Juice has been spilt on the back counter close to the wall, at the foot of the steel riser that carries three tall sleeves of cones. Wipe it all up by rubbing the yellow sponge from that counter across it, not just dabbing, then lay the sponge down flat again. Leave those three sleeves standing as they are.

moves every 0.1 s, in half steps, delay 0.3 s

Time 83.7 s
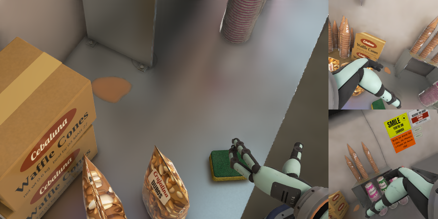C560 R652619437415528456452491587080t513490603i518589604m503590605e766643427 L552645317511543589599486494080t513510603i518411604m503411605e618649226

L501508509495506503500e481514506
L500524521488512507500e461536513
L498536529481518511500e452550521
L498542536477522516500e446556526
L499544538476524518500e446548531
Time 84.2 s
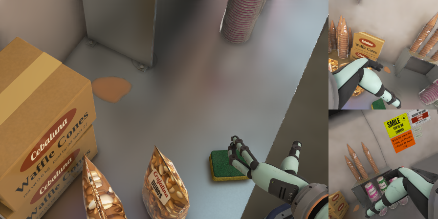C560 R652619437415528456452491587080t513490603i518589604m503590605e766643427 L552648320514548587599489490080t513510603i518411604m503411605e614653228

L500542537478524517500e453526527
L501542534478524517500e462508517
L502540531476524518500e462500515
L503540529477524520500e464502518
L503538529480524521500e469506518
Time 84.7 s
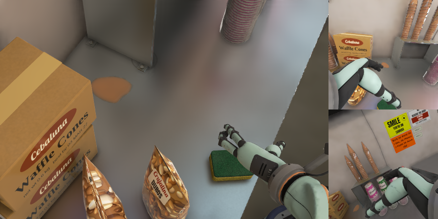C560 R652619437415528456452491588080t513490603i518589604m503590605e766643427 L551662330523568570595500469080t513510603i518411604m503411605e601664235

L503536526480522521500
L504536523480522521500
L505534520481524520500
L505532518482524522500
L506532515483524523500
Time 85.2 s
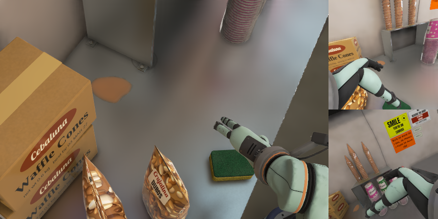C560 R652619437415528456452491588080t513490603i518589604m503590605e766643427 L551674337521584549585509448080t513510603i518411604m503411605e592664240

L505530513483524523500
L507528512483524523500
L508526509483524523500
L507524505486524524500
L508522502489524525500e502518508
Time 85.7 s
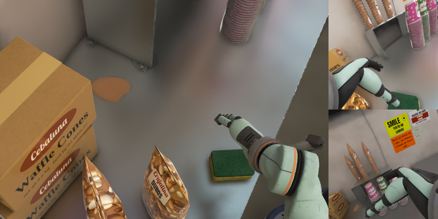C560 R652619437415528456452491587080t513490603i518589604m503590605e766643427 L552684341511595530567515428080t513510603i518411604m503411605e587666243

L510520501489526525500
L511520498487526526500
L509518495489524525500
L509516492491524524500
L510514490492526526500
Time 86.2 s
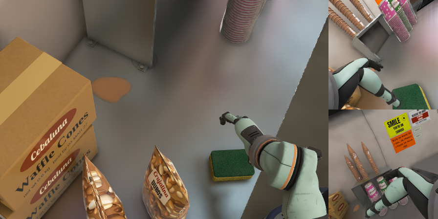C560 R652619437415528456452491587080t513490603i518589604m503590605e766643427 L553691342493598517544518412080t513510603i518411604m503411605e587669245

L511512487492526526500
L510508485493524525500
L510506485496522521500
L508504486496518516500
L506502490498512513500
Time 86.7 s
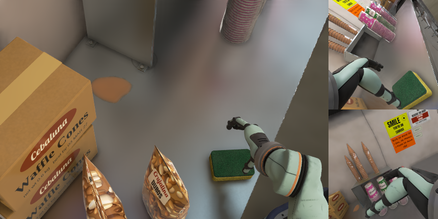C560 R652619437415528456452491587080t513490603i518589604m503590605e766643427 L555696339473595513517518403080t513510603i518411604m503411605e592671242

hold
hold
L502498499500500500500
hold
L501498497
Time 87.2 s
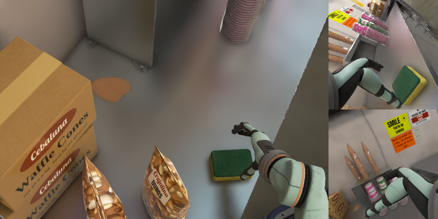C560 R652619437415528456452491587080t513490603i518589604m503590605e766643427 L556697337465593515506518402080t513510603i518411604m503411605e596671240

L501506497500500507500
L502516499499500514500t500498501i500502501m500503500
L501532502499500522500t500496501m500501500e536552511
L497546502498500524500t500498501m500502500e549566518
L497550502499498519500t500497501i500503501e547552517
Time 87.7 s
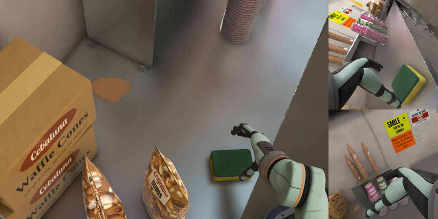C560 R652619437415528456452491587080t513490603i518589604m503590605e766643427 L555699337460591514505518402080t513510603i518411604m503411605e598674241

L497546502500498512500t500494501i500504501m500502500e533534513
L498534501t500498500i500502500m500502500e519522510
L499522498t500495500i500506500m500507500e512512505
L501508497t500491499i500510499m500512500e505504501
L502500499t500489500i500511500m500512500
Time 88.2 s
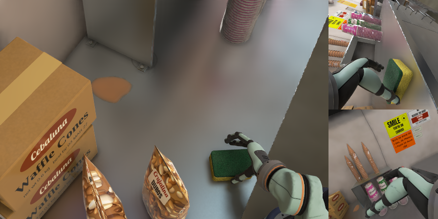C560 R652619437415528456452491587080t513490603i518589604m503590605e766643427 L554712338447584513503517402075t513503605i518416606m503414605e608686245

L502498499t500490500i500510500m500512500
Lt500488500i500512500m500512500
Lt500497500i500501500m500501500
Lt500491500i500504500m500501500
Lt501485498i500508499m500503499
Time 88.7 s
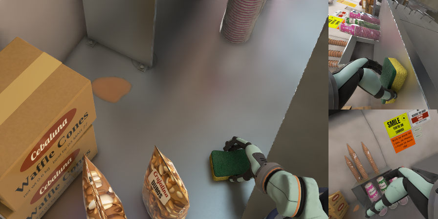C560 R652619437415528456452491587080t513490603i518589604m503590605e766643427 L554714338448584513503517402052t513494605i518430606m503429605e609687245

Lt501484498i500510499
Lt501486498i500509499m500505499
Lt501487498i500510499m500506499
L501496497t501487498m500506499
L501494497i500509499m500506500
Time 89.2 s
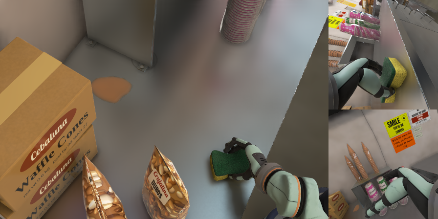C560 R652619437415528456452491587080t513490603i518589604m503590605e766643427 L554714338448584513503517402041t513486604i518433605m503431605e609687245

Lt501488498i500509499m500506500
hold
Lt501488498i500509498m500505499
Lt500491499i500507499
L497488502t500494500i500505500m500503500
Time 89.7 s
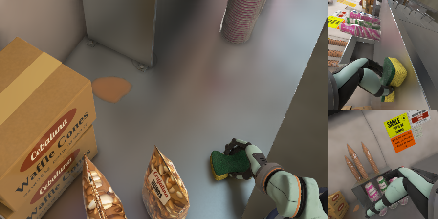C560 R652619437415528456452491587080t513490603i518589604m503590605e766643427 L554713338448584513503517402033t513482604i518437605m504436605e609687245

L486470508500498500500t500496500i500503500m500502500
L464462521500494500500t500496499
L438468533500488500500t500496499
L421478543500484500500i500503500m500502500
L413488550500482500500t501495500e432526574
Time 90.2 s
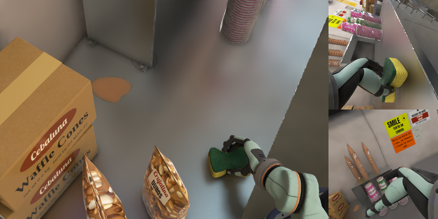C560 R652619437415528456452491587080t513490603i518589604m503590605e766643427 L550708340448584512505517402036t512485605i518437606m504436605e603686247

L410494552501480502500
L409498550501480502500
L411502549501480502500t501491499i499506499
L412506551501480502500t501490499m500503499
L412512551501480502500
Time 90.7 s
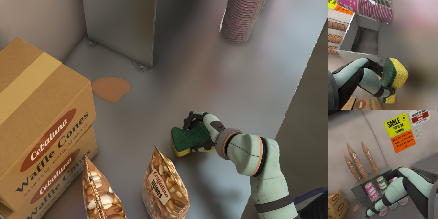C560 R652619437415528456452491588080t513490603i518589604m503590605e766643427 L525706353447584503522517404040t512488605i518435606m504436606e584691266

L413516552500482500500t500490499i500506499
L420518550500484500500
L433520543499486503500t500492499i500505499
L450520533499492503500
L469516522501496502500t501493499i500504499
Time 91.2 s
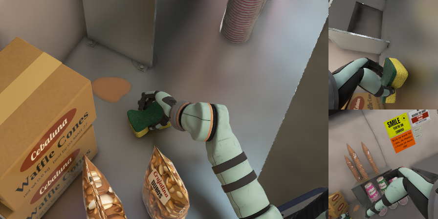C560 R652619437415529456452491588080t513490603i518589604m503590605e766642427 L500710367447585493539517409037t512487605i517437606m504436605e572692290

L486510512501498502500t501494499m500502500
L496506505t501493499
Lt501489499i500506500m500503500
Lt501484498i500509499m500505499
Lt502483498
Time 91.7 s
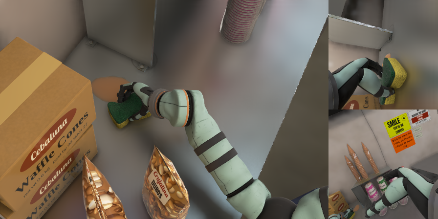C560 R652619437415528456452491587080t513490603i518589604m503590605e766642427 L492714373447584491543517411039t512488605i517437605m503436605e570691299

Lt501488498i500506499m500504499
L496500505t501492499i500504500m500503500
L487500514t501494499i500503500m500502500
L472502528t501495500i500502500
L459500542
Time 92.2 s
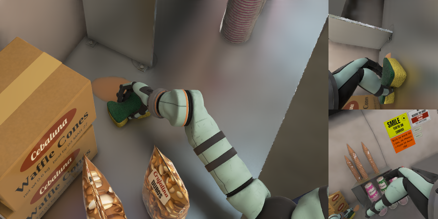C560 R652619437415528456452491587080t513490603i518589604m503590605e766643427 L491714373447584491543517411034t512484605i517439605m504437605e569691300

L451500551t501495499i500502499m500502499
L447500556
L450500554
L459500549t502491500i500504500
L476498542t502487499i500507500m500504500
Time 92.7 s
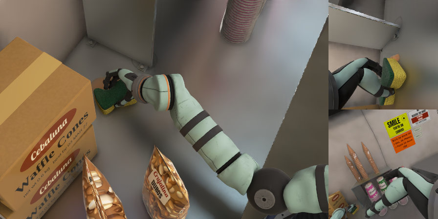C560 R652619437415528456452491588080t513490603i518589604m503590605e766643427 L480715385447584491543517411039t511488605i517437605m503436605e564683317

L494498533t502482497i500510498m500506499
L513498518t502482497
L529498502t502487498i500506499m500504499
L540500482t502492499i500503500m500502500
L546500464t501494500i500502500
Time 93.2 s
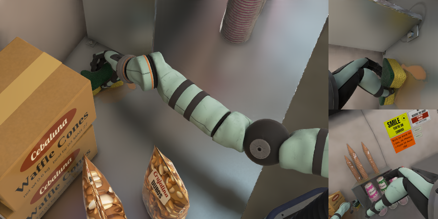C560 R652619437415528456452491587080t513490603i518589604m503590605e766642427 L475714396447584491542517411032t512484604i517440605m503438605e563674332

L545500454t501495500m500501500
L541500451t501496499i500503499
L524500454t501495499
L508500461t501495499
L490500474t501495500i501504500
